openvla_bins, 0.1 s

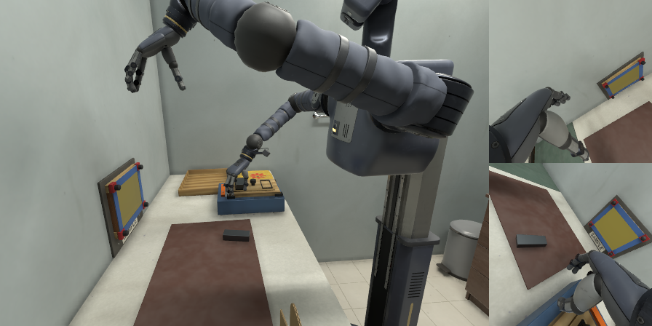R -28 118 1099, 2 96 29, -80 19 -57, 58, tips 15 10 124, 24 83 126, 7 83 126, -10 40 65, -22 39 59. L -218 -194 640, 3 96 28, 100 -5 7, 96, tips 15 12 123, 21 -106 124, 4 -106 125, -13 -107 122, -28 -104 102. Camera 556, -3 -96 -28

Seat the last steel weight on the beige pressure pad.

128 134 118 128 115 124 154 128 128 128 128 128 128 128 128 128 128 128 128 128 128 128 128 128 128 128 128 128 255 128 128 128 128 128 128 128 128 128 128 128 128 128 128 128
